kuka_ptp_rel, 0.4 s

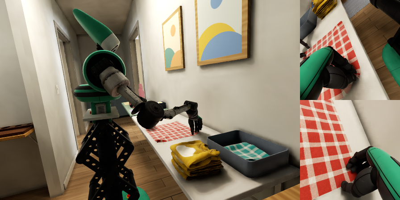R joints 36 32 -45 82 54 -55 -18, 534 -132 19, -2 -4 -100, 70 71 -4, 30, tips 15 24 124, 21 69 125, 4 69 125, -12 70 122, -28 72 109. L joints 29 64 -65 121 76 -44 -43, 287 120 22, 1 -1 -100, -7 100 -1, 0, tips 15 -41 125, 21 -53 126, 5 -49 127, -13 -47 122, -28 -49 109. Torso joints 327. Base. Camera 18 -945 408, 28 95 -16, 95 -29 -9

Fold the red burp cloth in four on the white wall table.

R: PTP_REL {A1 1.31, A2 -0.33, A3 0.60, A4 -3.37, A5 2.20, A6 0.22, A7 -3.30}
R: GRIP(30.2)
